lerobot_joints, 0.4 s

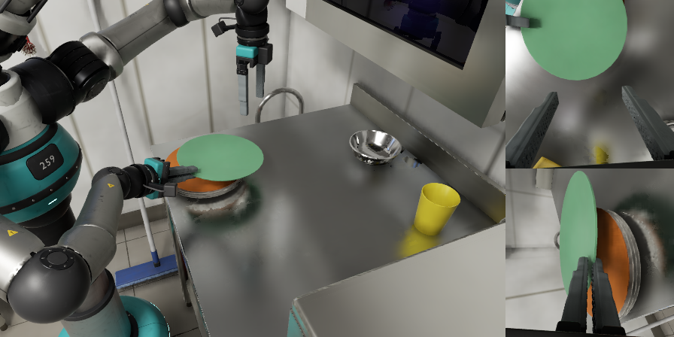R joints 77 8 -113 126 1 -46 -14, 226 237 93, 20 87 -45, -5 -45 -89, 5. L joints 144 76 -125 105 106 -104 27, 331 363 246, 0 0 -100, 0 100 0, 80. Torso joints 254. Camera 639 -343 660, -31 72 -62, 92 40 0
{"right_j1.pos": 77.3, "right_j2.pos": 8.0, "right_j3.pos": -112.7, "right_j4.pos": 126.1, "right_j5.pos": 1.3, "right_j6.pos": -45.6, "right_j7.pos": -13.5, "right_grip.pos": 6, "left_j1.pos": 144.0, "left_j2.pos": 75.9, "left_j3.pos": -125.2, "left_j4.pos": 104.7, "left_j5.pos": 105.9, "left_j6.pos": -104.0, "left_j7.pos": 26.9, "left_grip.pos": 100, "t1.pos": 253.9}

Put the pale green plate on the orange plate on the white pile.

{"right_j1.pos": 75.0, "right_j2.pos": 6.1, "right_j3.pos": -115.8, "right_j4.pos": 125.2, "right_j5.pos": -0.7, "right_j6.pos": -41.8, "right_j7.pos": -15.7, "right_grip.pos": 24, "left_j1.pos": 144.0, "left_j2.pos": 75.9, "left_j3.pos": -125.2, "left_j4.pos": 104.8, "left_j5.pos": 105.9, "left_j6.pos": -104.0, "left_j7.pos": 27.0, "left_grip.pos": 100, "t1.pos": 253.9}
